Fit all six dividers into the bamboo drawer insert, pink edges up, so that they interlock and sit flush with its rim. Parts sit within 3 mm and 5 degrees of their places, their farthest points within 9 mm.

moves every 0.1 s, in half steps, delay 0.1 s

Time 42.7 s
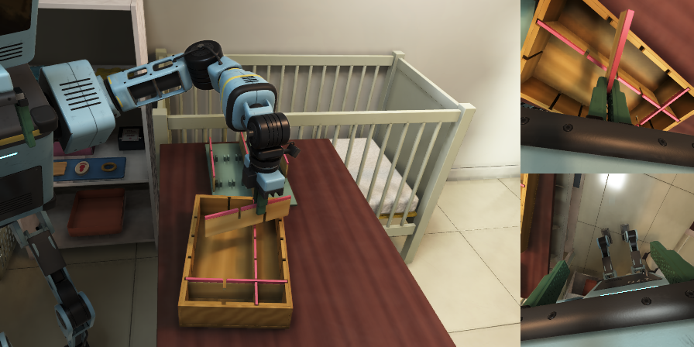C536 R404595384501600500424501435110e350576342 L512659429500600500535500406004e477595494

L483510424499538501500
L486512438499534499500
L490512455499530499500
L493508472500520500500
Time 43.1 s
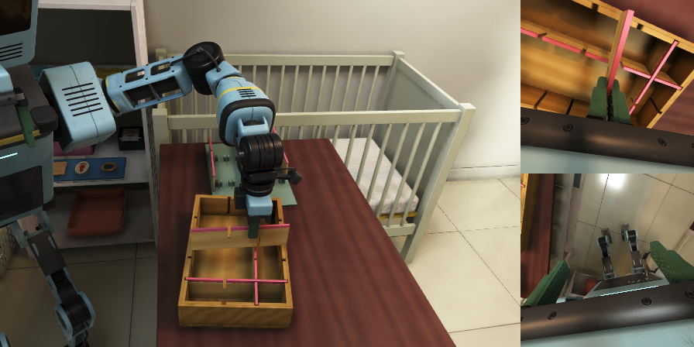C536 R404595384501600501424501435110e350576342 L509661414499600500511500401004e478594484

L498504485500510500500
Le503508497
L500502500
hold
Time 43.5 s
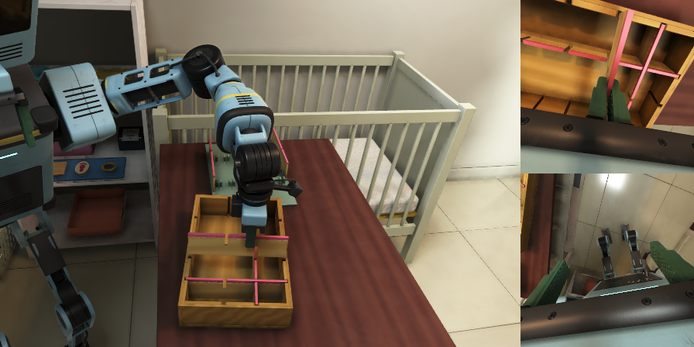C536 R404595384501600501424501435110e350576342 L508662410499600500501500400004e478594480

hold
L501504501
L500510503
L500514503
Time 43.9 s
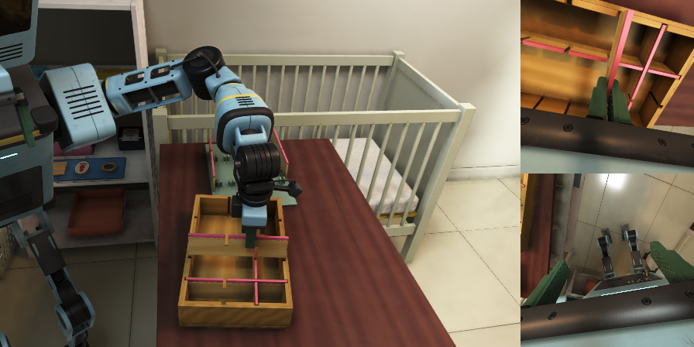C536 R404595384501600501424501435110e350576342 L508663410499600500501500400004e479595480

L500512500
L500512500
L500512500
L500516500
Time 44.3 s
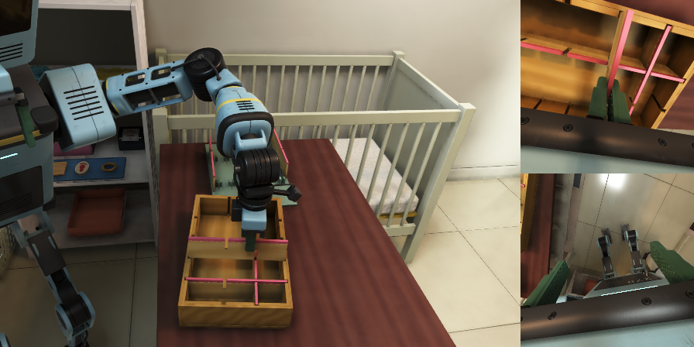C536 R404595384501600501424501435110e350576342 L508666410499600500501500400004e479596480

L500520500
L500526500
L500530500
L500528500
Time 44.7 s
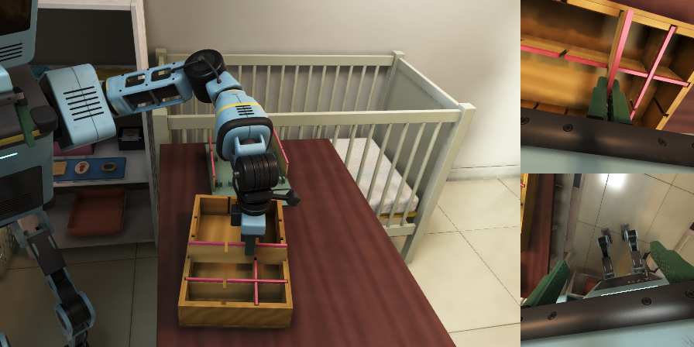C536 R404595384501600501424501435110e350576342 L508670410500600500501500400004e479597480

L500524503
L499522501
L500524500
L500530500
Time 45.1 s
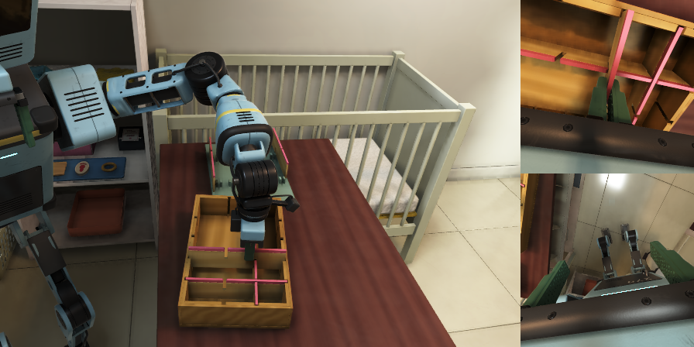C536 R404595384501600501424501435110e350576342 L508674410500600500501500400004e480598479

L500536500
L500538500
L500534503
L500524503
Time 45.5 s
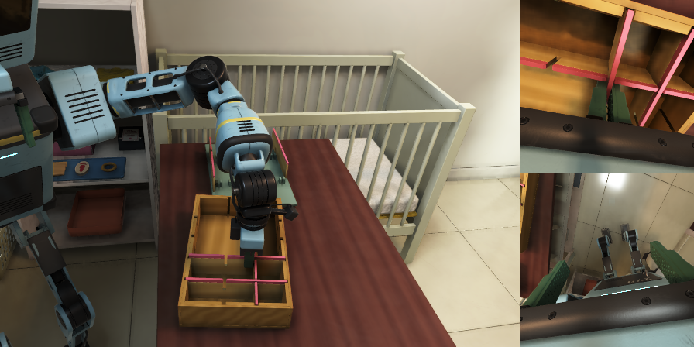C536 R404595384501600501424501435110e350576342 L508680410500600500501500400004e480600478

hold
hold
hold
L500506500500500500518
L500502500
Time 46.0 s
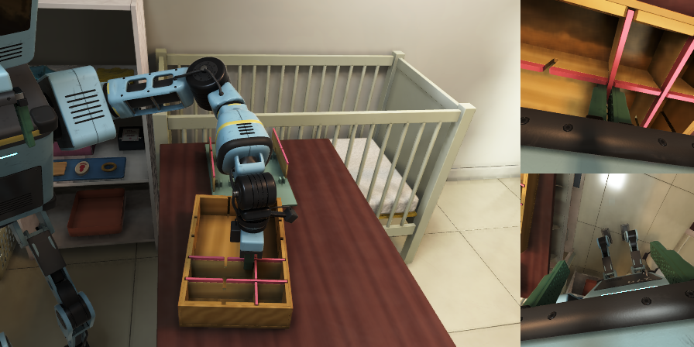C536 R404595384501600501424501435110e350576342 L508681410500600500501500400013e480601478

L500498500
hold
hold
hold
hold
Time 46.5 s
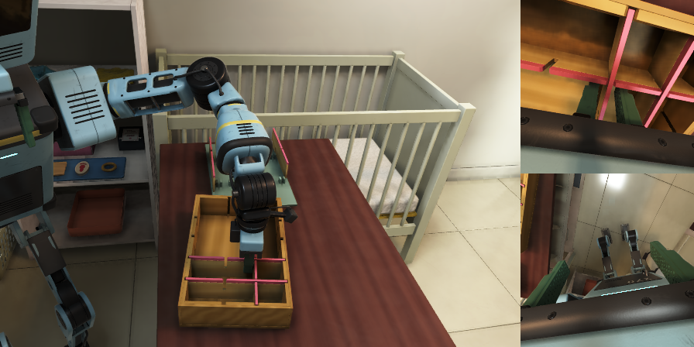C536 R404595384501600501424501435110e350576342 L508681410500600500501500400022e480600478

hold
L500484500
L501468501e499494507
L497456506500502500500e496488516
L495452514500508500500e495486523
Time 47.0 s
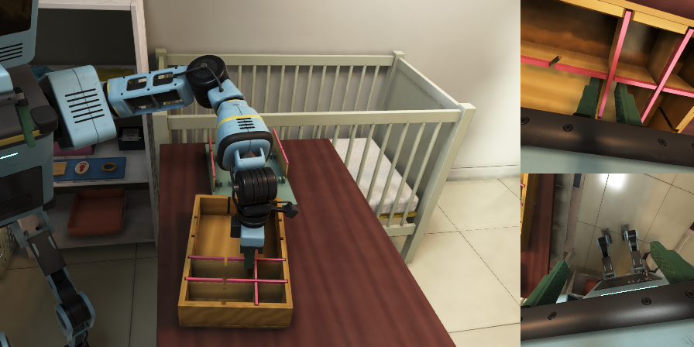C536 R404595384501600501424501435110e350576342 L508676411500600500501500400022e480600479

L491460530500518500500e494490538
L486474550501526501500e494500557
L478486570501534501500e491512577
L475494586500538500500
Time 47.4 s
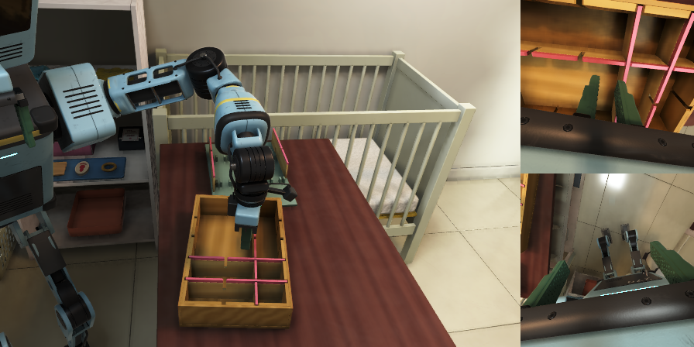C536 R404595384501600501424501435110e350576342 L505668421499600500482500402022e478599492

L472498594500538500500
L471500599500538500500
L470500600501538501500
L468502602501538501500
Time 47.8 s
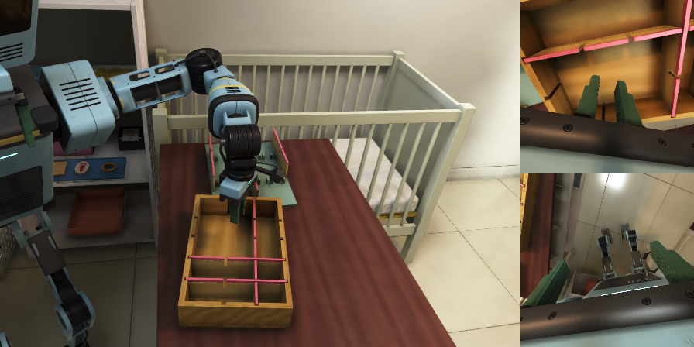C536 R404595384501600501424501435110e350576342 L500668440500600500458500409022e475605510

L470502600501538501500
L470502600501538501500
L471500602501538501500e440612559
L471500602501538501500e433590555
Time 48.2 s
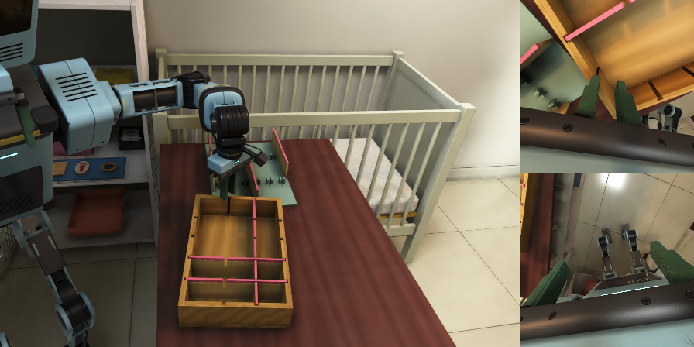C536 R404595384501600501424501435110e350576342 L493668462500600500434500425022e464628529

L470500603503538500500e428564551
L471500604503538500500e423538554
L471502604503538500500e417514557
L471506604501538501500e411500557
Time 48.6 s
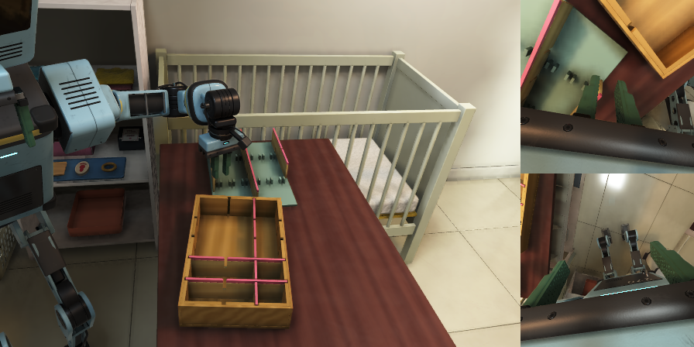C536 R404595384501600501424501435110e350576341 L486668487500600501413501450022e444645544

L472508597501538501500e411484554
L476510587503538500500e418468547
L481510570503534500500e431468536
L485510551500528500500e444472525
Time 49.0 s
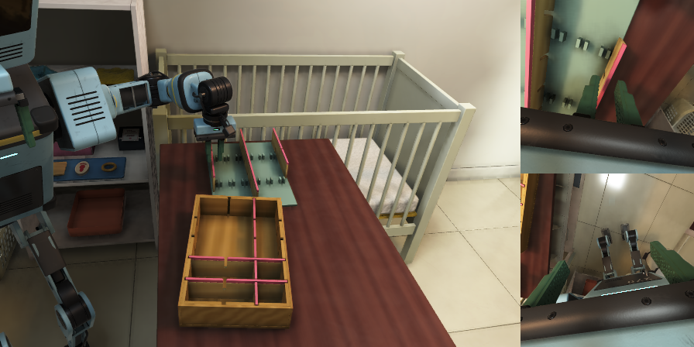C536 R404595384501600501424501435110e350576341 L481670504500600501404501473022e429641552

L493508531500520500500e468476514
L496506516500510500500e486482506
L497504506501504501500
hold
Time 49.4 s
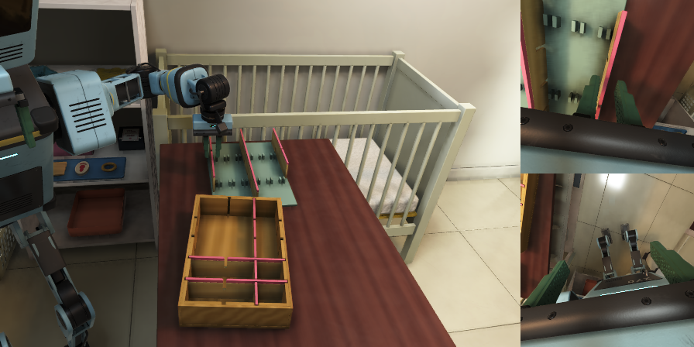C536 R404595384501600501424501435110e350577342 L479672510500600502401500486022e421636556

L500500500500500500500
hold
L501502499
L501512499
L501524499
L501534499
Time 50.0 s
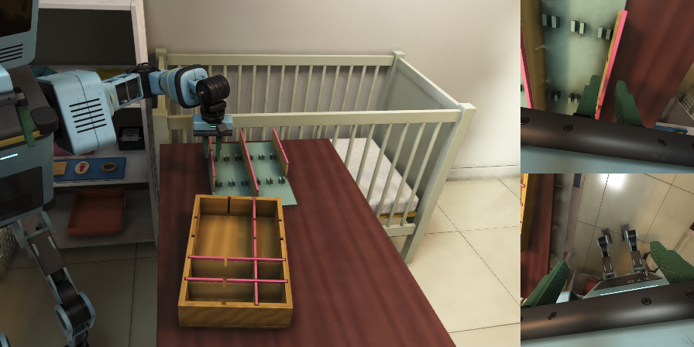C536 R404595384501600501424501435110e350577342 L480674510500600502401500486022e420637556

L501538499
L500530500
L500518500
L500508500
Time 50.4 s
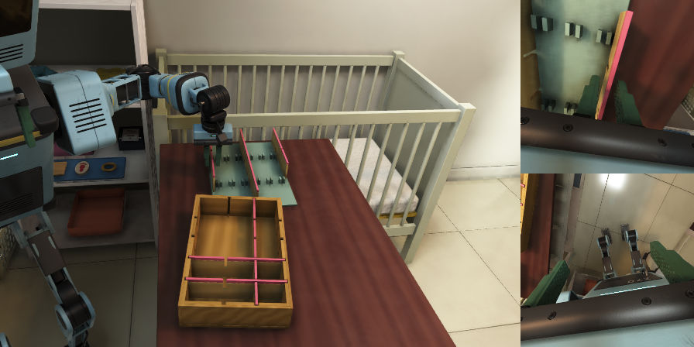C536 R404595384501600501424501435110e350577342 L480680510500600502401500486022e420638556

hold
hold
L500500500501500499478
hold
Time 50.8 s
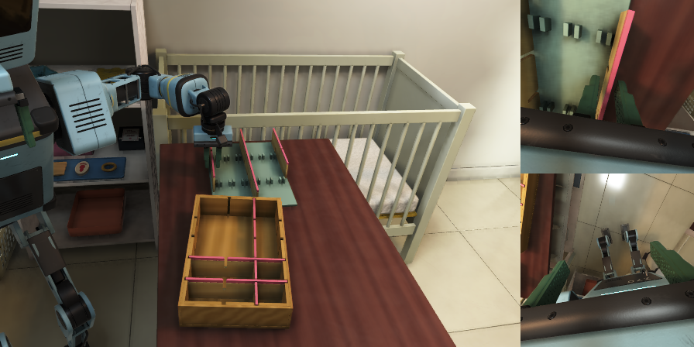C536 R404595384501600501424501435110e350577342 L480681510500600502401501486022e419638556

hold
hold
hold
hold
L500486500
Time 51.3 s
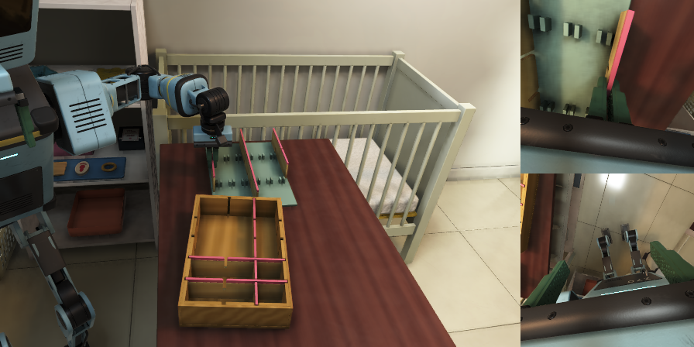C536 R404595384501600501424501435110e350577342 L480681510501600502401501486004e419638556

L500468500
L500440500e509474503
L500420500e513456504
L501420496500498500500
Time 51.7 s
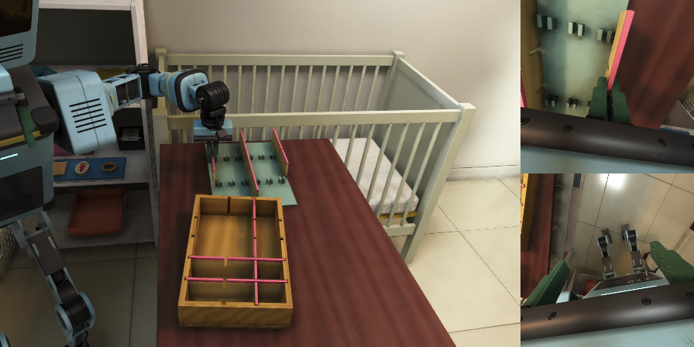C536 R404595384501600501424501435110e350576342 L480674510501600502401501486004e420635556

L505434486499492501500
L512454473499482501500
L516474460500474500500
L519488441500468500500
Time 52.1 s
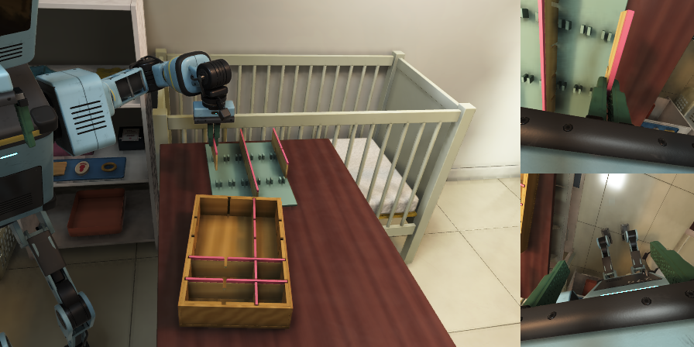C536 R404595384501600501424501435110e350576342 L481660507500600501402501479004e427630555

L523496428500464500500
L527500421500462500500
L530502418500460500500
L531500417500460500500
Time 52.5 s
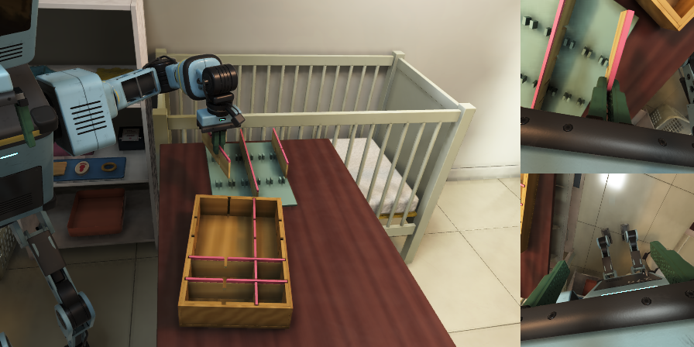C536 R404595384501600500424501435110e350576342 L486658490500600502413501451004e445626547

L528500417500462500500
L528500417499462499500
L528500417499462499500
L530500415500462500500
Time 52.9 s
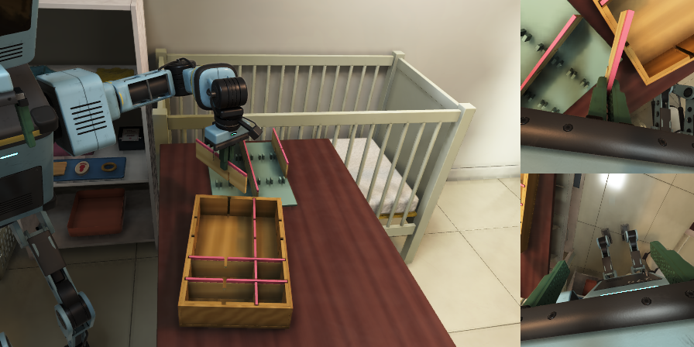C536 R404595384501600500424501435110e350576342 L492658474499600501428500430004e456624538

L530500415500462500500
L528500417499462499500
L528500417499462499500
L528502417500462500500
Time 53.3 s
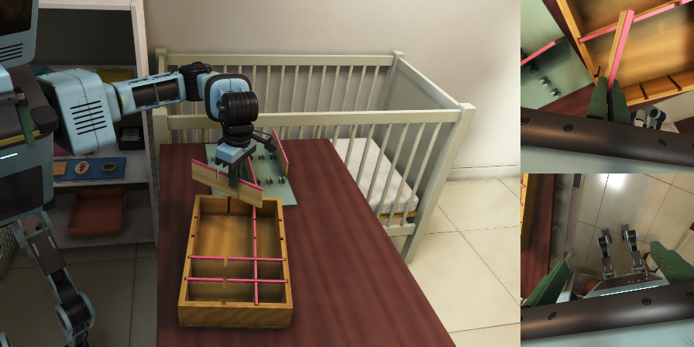C536 R404595384501600500424501435110e350576342 L499658453499600501454500411004e471619520

L528504417500462500500
L527508421500462500500
L524510430500462500500
L521512445500466500500
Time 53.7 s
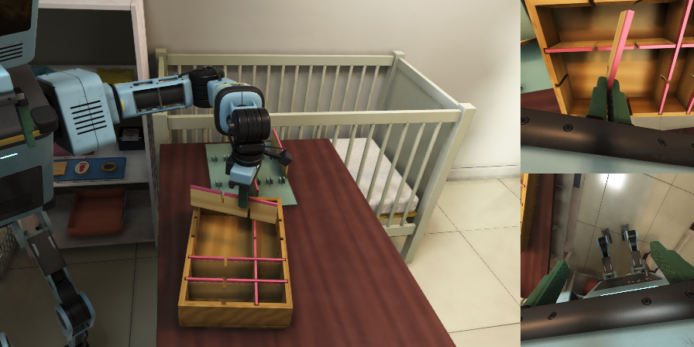C536 R404595384501600501424501435110e350576342 L505660435498600501482500402004e478616505

L516512460499470499500
L509510476499480499500
L504506487500490500500
L501502496
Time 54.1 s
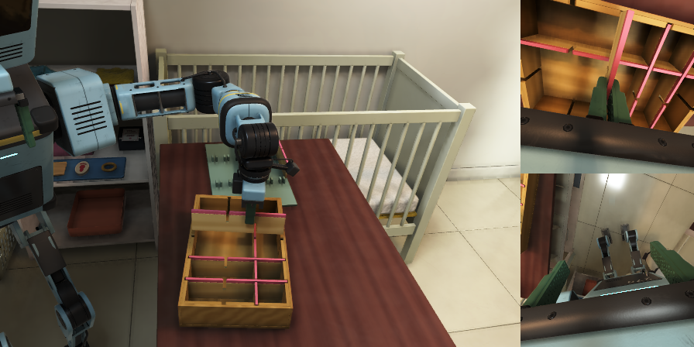C536 R404595384501600501424501435110e350576342 L508662427499600500501500400004e480615499

hold
hold
L499504501
L499510501
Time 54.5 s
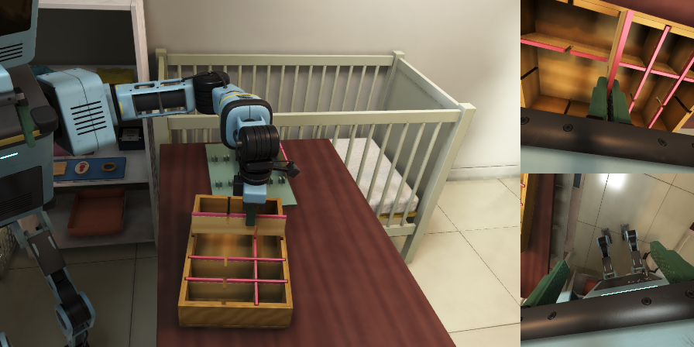C536 R404595384501600501424501435110e350576342 L508663427498600500502500400004e480615499

L500514500
L500514500
L500512500
L500512500
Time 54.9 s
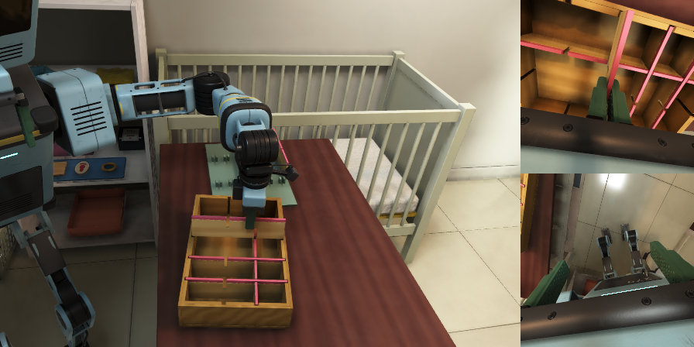C536 R404595384501600501424501435110e350576342 L508666427498600500502500400004e480616499

Re500500500 L500516500e499494501
L499520501e497494506
L500524500
L500532500
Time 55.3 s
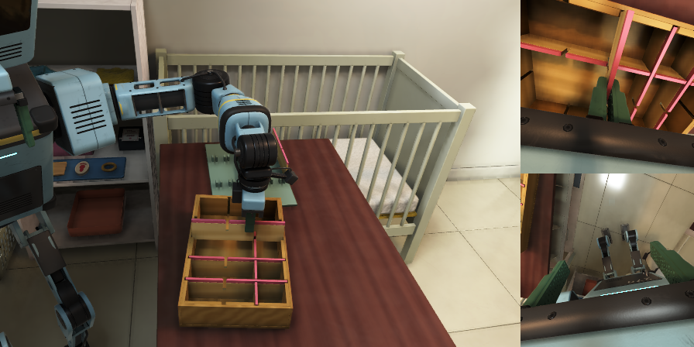C536 R404595384501600501424501435110e350576342 L508668427499600500502500400004e480615499

L500530500
L500526500
L500524500
L500526500
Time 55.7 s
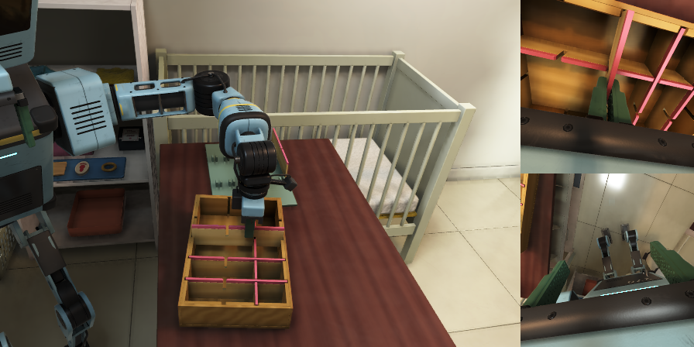C536 R404595384501600501424501435110e350576341 L508672427499600500502500400004e480616499

L500532500
L500538500
L500540500e501502499
L499538501e501500499
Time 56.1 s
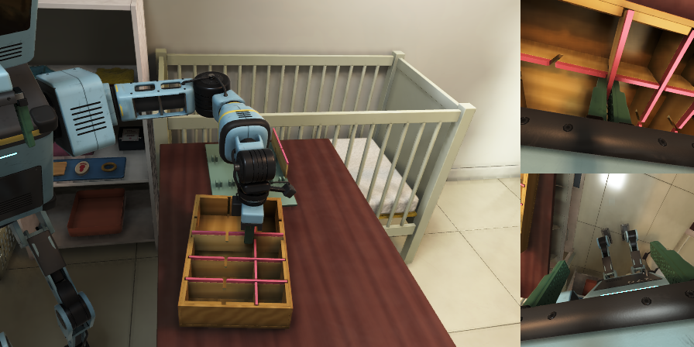C536 R404595384501600501424501435110e350576342 L508678427499600500502500400004e480617499

L500526500
hold
L500510500500500500500
hold
L499508501500500500518
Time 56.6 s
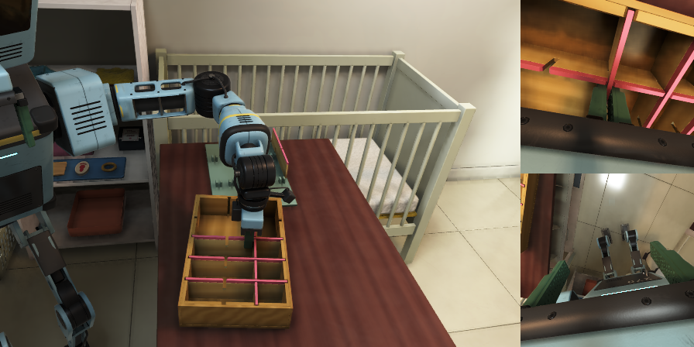C536 R404595384501600501424501435110e350576342 L508681427498600500502500400004e480617498

L499506501
L500502500
L501494499
hold
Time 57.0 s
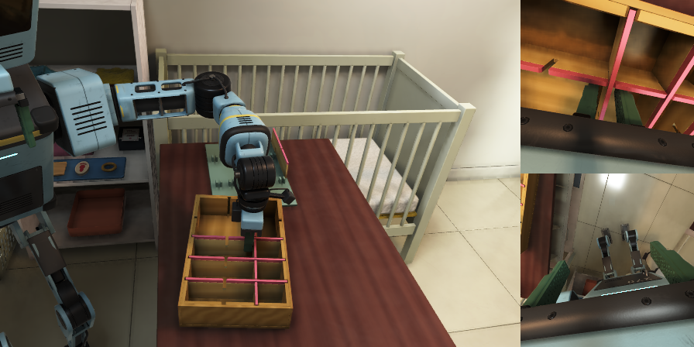C536 R404595384501600501424501435110e350576342 L508681427498600500502500400022e480617499

hold
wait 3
L500484500
L500466503
L500454506500498500500
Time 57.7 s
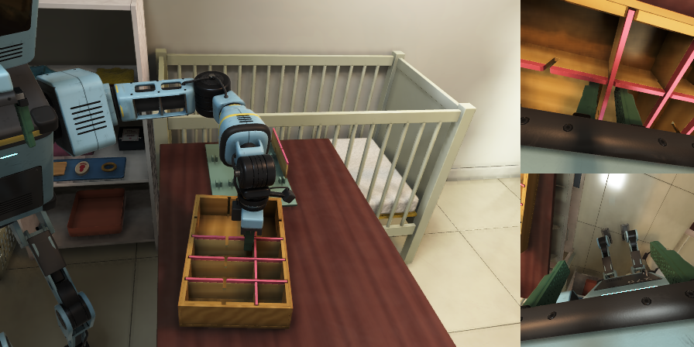C536 R404595384501600501424501435110e350576342 L508678427499600500502500400022e480616499

L502452513500492500500
L505460530500482500500
L512472549500472500500
L515486569500466500500
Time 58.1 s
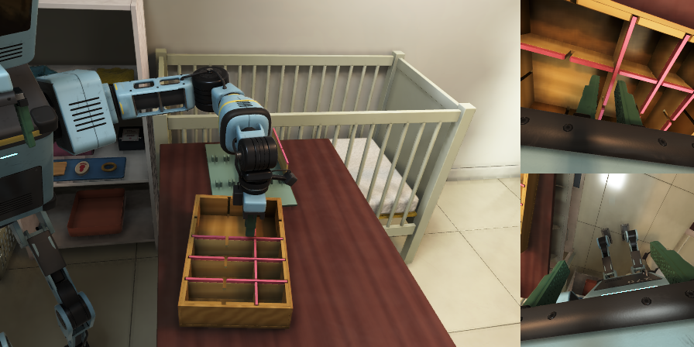C536 R404595384501600501424501435110e350576342 L509669432499600500511500401022e478614505

L516496583500464500500
L517498593501462499500
L518498596501462499500
L519500597501462501500
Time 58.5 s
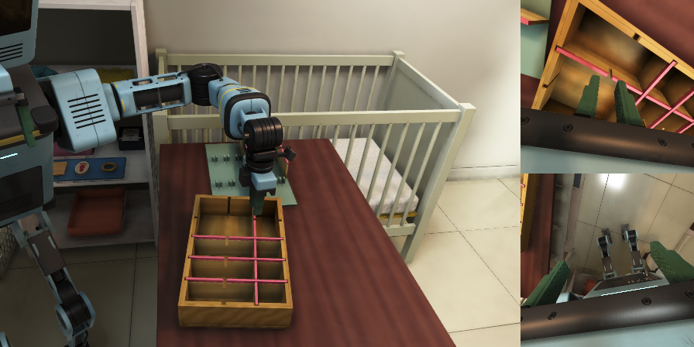C536 R404595384501600501424501435110e350576342 L512668448500600499535499406022e474617515

L520502598501462501500
L520502598500462500500
L519500597500462500500
L520500598501462499500
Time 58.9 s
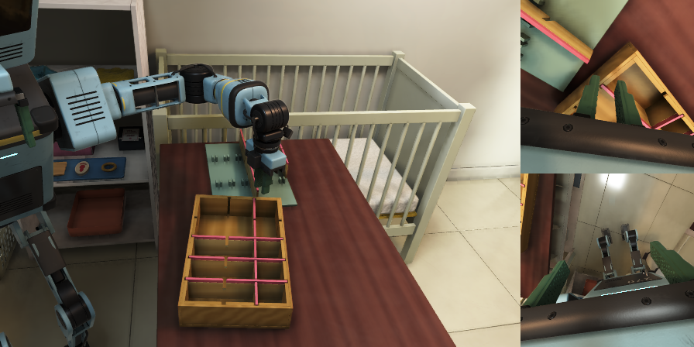C536 R404595384501600501424501435110e350576342 L517668472500600499563499422022e464624530

L519500597501462499500e467516538
L519500597500462500500e470508532
L519500597501462501500e473508526
L519500597501462499500e478512521
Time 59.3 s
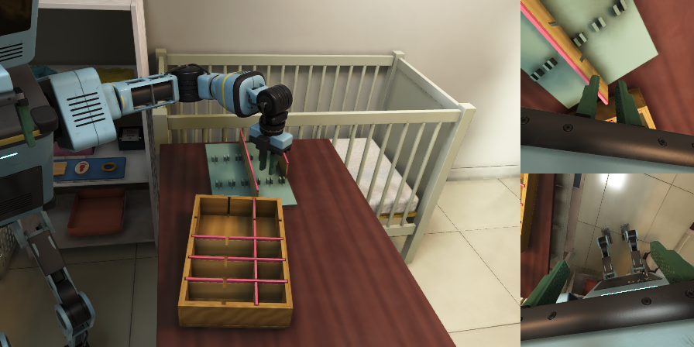C536 R404595384501600501424501435110e350576342 L521668490500600499581499441022e459626536

L519500597501464499500
L520502598500462500500
L520502598500462500500
L519502597501462499500
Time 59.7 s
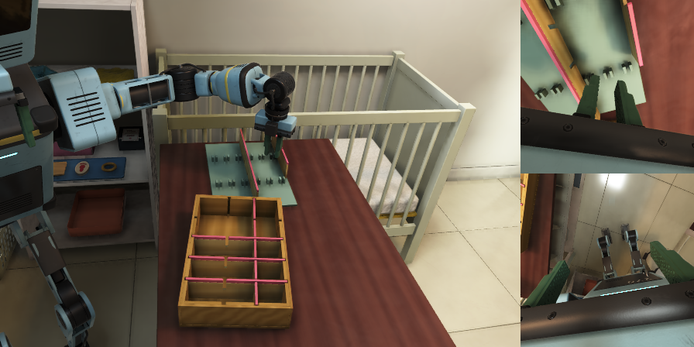C536 R404595384501600501424501435110e350576341 L526668514500600498595499470022e453629540

L519504597501462499500
L519508591500462500500
L519512583500462500500
L515512566501466499500
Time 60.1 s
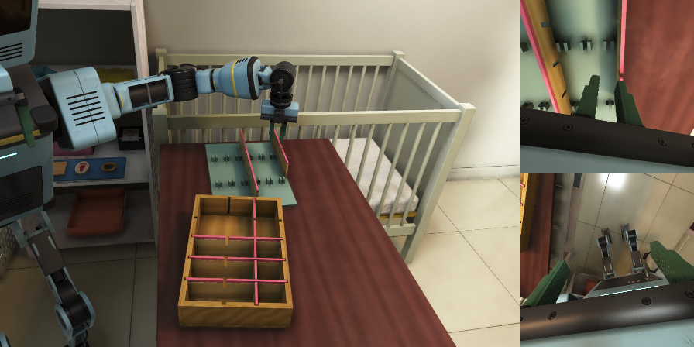C536 R404595384501600501424501435110e350576341 L530669535500600498600499498022e454629540

L510512548501472499500
L505508530503482500500
L503506514503490500500
L503504506
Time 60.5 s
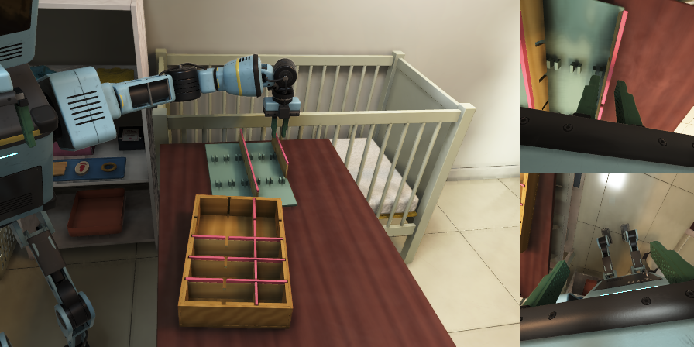C536 R404595384501600501424501435110e350576341 L532671544501600499599499516022e455629539

hold
hold
hold
L500512497
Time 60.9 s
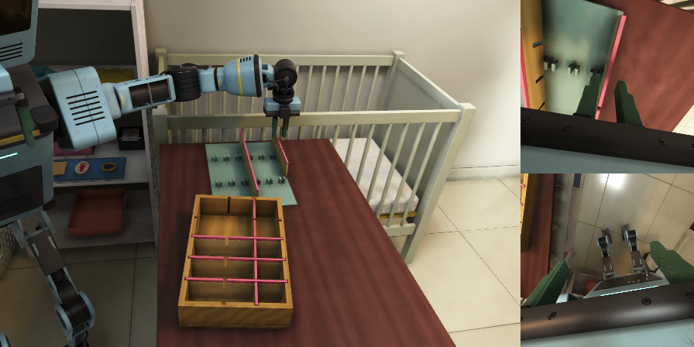C536 R404595384501600501424501435110e350576341 L532672545501600499598499518022e455628539

L500524494499502501500
L500534497
L501538499
L500532500
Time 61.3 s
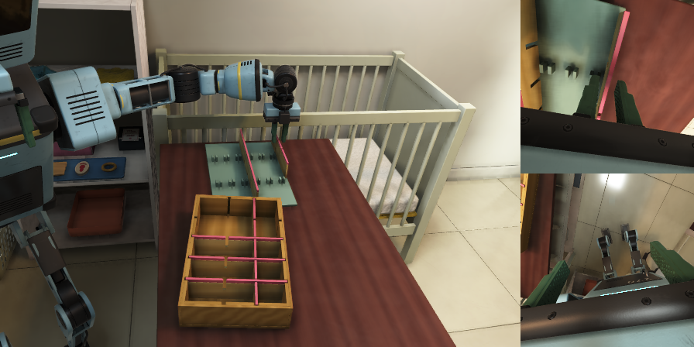C536 R404595384501600501424501435110e350576342 L532677544500600499599500517022e455629539

L499520499
hold
L500502500
L500500500499500499478
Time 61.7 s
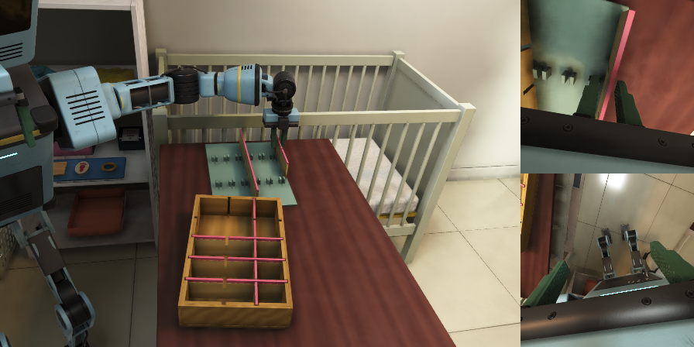C536 R404595384501600501424501435110e350576342 L532681544500600499599500517022e454630539

hold
hold
hold
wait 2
L501486499
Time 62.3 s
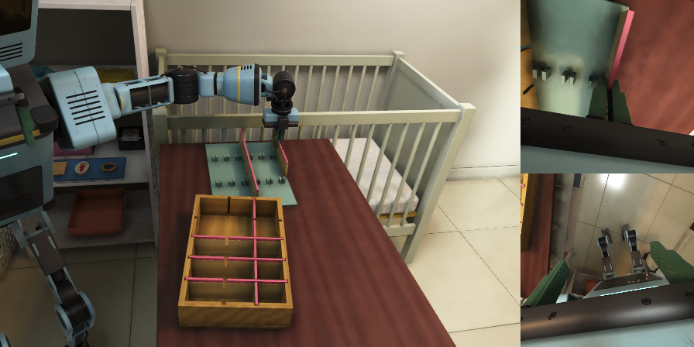C536 R404595384501600501424501435110e350576341 L532681544501600498599499517004e454630539

L501468499
L500442500
L500422500
L500420494501502501500
